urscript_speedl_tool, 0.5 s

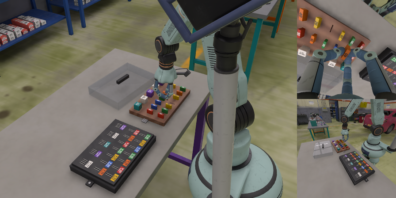R 70 799 1045, 0 100 0, -51 0 -86, 3, tips 0 -12 145, 5 7 143, -5 7 142. Base. Camera 904, 0 62 79, 100 0 0

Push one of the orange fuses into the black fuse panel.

speedl(in_tool([-0.026, 0.231, -0.005, 0.00, 0.01, 0.00]), a=5)
rq_move(176)
set_thumb([0.000, 0.000, 0.000])
set_index([0.000, 0.000, 0.000])
set_middle([0.000, 0.000, 0.000])
set_base([0.000, 0.000, 0.000])
